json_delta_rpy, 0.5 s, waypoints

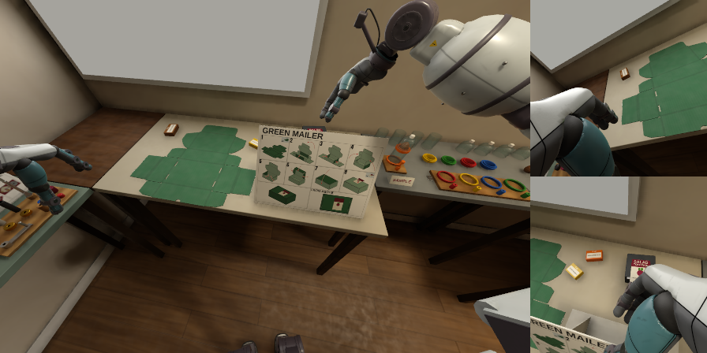R 649 -301 312, -28 56 -78, 81 -30 -50, 44, tips 22 26 153, 30 90 155, 6 90 154. L 553 457 236, 0 0 -100, -100 0 0, 119, tips 21 13 152, 30 -130 154, 6 -130 154. Base. Head -10 50. Camera 176 -13 618, 63 -11 -77, -17 -98 0

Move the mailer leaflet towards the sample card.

{"right": {"position": {"x": -33.1, "y": 13.5, "z": -50.5}, "rotation": {"roll": -0.1, "pitch": 0.0, "yaw": 0.5}, "grip": 0.23, "thumb": {"thumb_x": 0.1, "thumb_y": 9.3, "thumb_z": -1.0}, "index": {"index_x": 0.0, "index_y": -9.7, "index_z": -1.0}, "middle": {"middle_x": 0.0, "middle_y": -7.0, "middle_z": 0.0}}, "left": {"position": {"x": -0.1, "y": 0.0, "z": -0.1}}}
